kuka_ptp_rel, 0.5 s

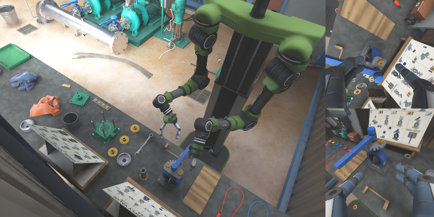R joints 18 -16 112 65 -102 25, 447 -137 1047, 65 50 -57, 60 -80 0, 69, tips 0 -44 145, 12 43 146, -12 43 147. L joints -30 3 114 -42 -78 -128, 537 71 1105, 30 3 -95, 86 43 28, 70, tips 0 44 145, 12 -43 147, -12 -43 147. Torso joints 805. Base. Camera 1039 209 2207, -51 -35 -79, -61 79 3

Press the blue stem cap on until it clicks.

R: PTP_REL {A1 -0.03, A2 0.09, A3 -0.11, A4 -0.01, A5 0.02, A6 0.02}
R: GRIP(69.7)
L: PTP_REL {A1 3.95, A2 -20.09, A3 9.41, A4 -10.26, A5 24.62, A6 10.10}
L: GRIP(70.6)
